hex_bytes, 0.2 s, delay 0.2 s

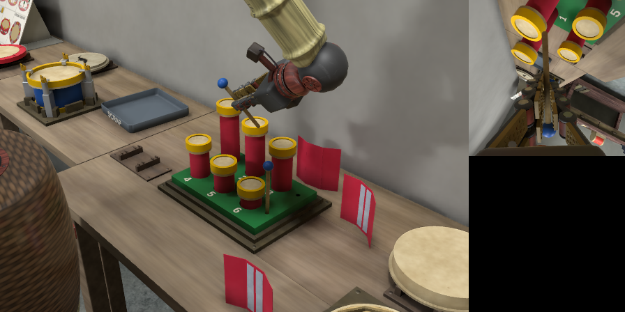R 3 464 1045, -49 52 70, -52 47 -71, 7. Base. Camera 732, -1 50 87, 100 2 0

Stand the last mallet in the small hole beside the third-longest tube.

8A47647248BA782997FF7800800800
